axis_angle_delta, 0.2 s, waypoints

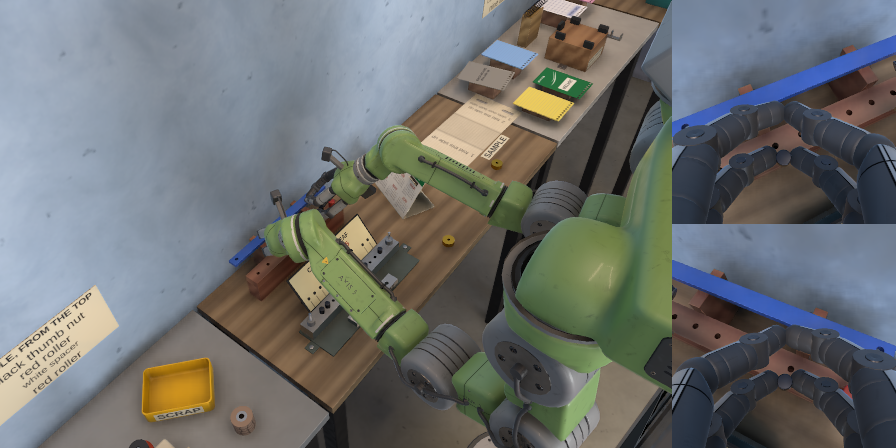R 675 -54 138, 63 31 -71, 44 -90 0, 0, tips 18 -5 146, 18 8 146, -18 12 148, -18 -12 147. L 674 66 138, 64 -30 -71, -43 -90 -1, 0, tips 18 6 146, 18 -7 146, -18 -12 147, -18 12 147. Base. Camera 20 602 1078, 46 -50 -74, -77 -64 -5

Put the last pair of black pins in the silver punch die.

right position: -3.4 -0.3 1.6; rotation: 0.00 0.00 1.00 9.0; thumb: 0.0 0.2 -0.1; index: 0.0 -0.3 -0.2; middle: 0.0 -0.8 -0.3; ring: 0.0 0.8 -0.3
left position: -3.4 -0.1 1.7; rotation: 0.00 0.00 -1.00 9.0; thumb: 0.0 -0.2 -0.1; index: 0.0 0.4 -0.2; middle: 0.0 0.6 -0.2; ring: 0.0 -0.6 -0.2
base: 0.0 0.0 0.0
